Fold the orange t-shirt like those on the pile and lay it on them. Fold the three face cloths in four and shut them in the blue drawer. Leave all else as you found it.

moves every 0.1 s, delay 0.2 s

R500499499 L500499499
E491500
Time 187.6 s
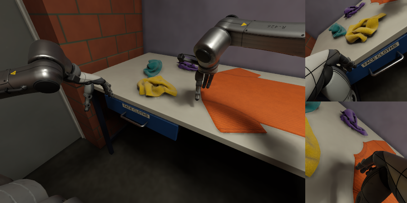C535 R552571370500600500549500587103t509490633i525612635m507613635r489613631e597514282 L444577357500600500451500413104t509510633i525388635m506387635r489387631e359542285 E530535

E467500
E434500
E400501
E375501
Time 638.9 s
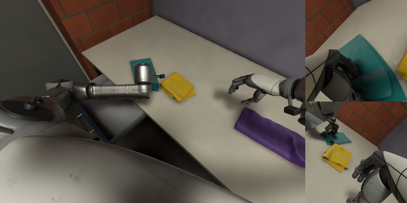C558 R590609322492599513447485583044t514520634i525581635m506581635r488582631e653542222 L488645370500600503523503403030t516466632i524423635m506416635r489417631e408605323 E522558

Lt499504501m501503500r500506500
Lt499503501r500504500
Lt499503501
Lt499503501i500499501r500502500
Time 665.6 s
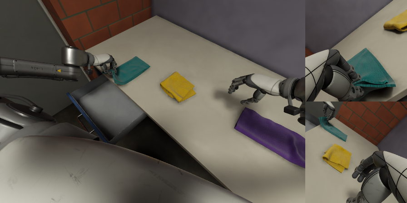C558 R590609322492599513447484583044t514520634i525581635m506581635r488582631e654542222 L444632384512599511430516431002t516462635i524444636m507444637r489449632e366541309 E522558

L516485515496500505500t503473490
L517486515496500504500t503473490
L518487515496500504500t503473490
R500499499 L517489516496500505500t503473490
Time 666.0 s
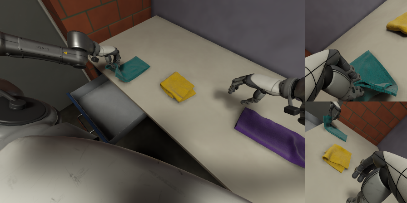C558 R590609322492599513447484583044t514520634i525581635m506581635r488582631e654542222 L451625391505600504429506430002t516463635i524444636m507444637r489449632e373535318 E522558

L518492516496500505500t503473490
L518495516496500505500t503473490i497515494
L517501515496500505500t503473490
L517505515496500505500t503473490e527504525
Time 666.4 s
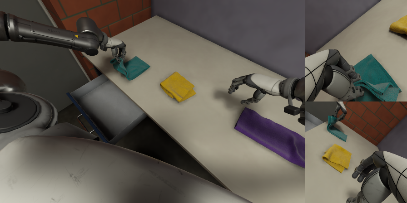C558 R590609322492599513447484583044t514520634i525581635m506581635r488582631e654542222 L457622397499600498429498430002t516463635i524444636m507444637r489449632e381534328 E522558

L517508515496500504500t503473490
L517510516497500504500t503473490
L516512515497500504500t503473490
L515513514497500505500t503473490
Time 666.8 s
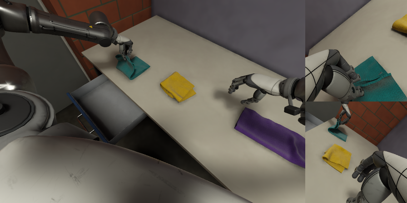C558 R590609322492599513447484583044t514520634i525581635m506581635r488582631e653542222 L464625404492599491429488431002t516463636i524444636m507444637r489449632e392536337 E522558

L514513513497500505500t503473490
L514514512497500504500t503473490
L514515512497499504500t503473490
L513515512497499504500t503473490
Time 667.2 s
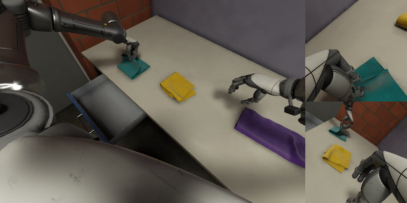C558 R590609322492599513447484583044t514520634i525581635m506581635r488582631e653542221 L471632411485598485430479432002t516463636i524444636m507444637r489449632e403541344 E522558

L510513509498500503500t503473490i498515494
L506510506499500502500t503472490
L503504502t503472490
Lt503472490
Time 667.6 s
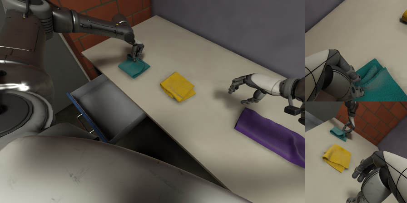C558 R590609322491599513447484583044t514520634i525581635m506581635r488582631e653542221 L475638415481596481431473432002t516463636i525445636m507445636r489449632e412546348 E522558

Lt503472490
Lt503472490
Lt503472490
Lt503472490
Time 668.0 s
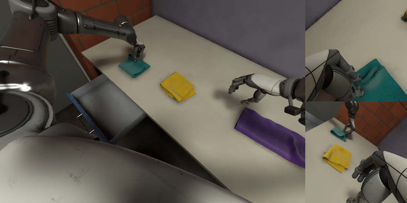C558 R590609322491599513447484583044t514520634i525581635m506581635r488582631e653542221 L476639415481596481432473432002t516463636i525444636m507444637r489449632e413546349 E522558

L501500500t503472490
L502500502t503472490
L504500504t503472490
L506500505t503472489m499510495e513503505
L507500505t503472489e514502505
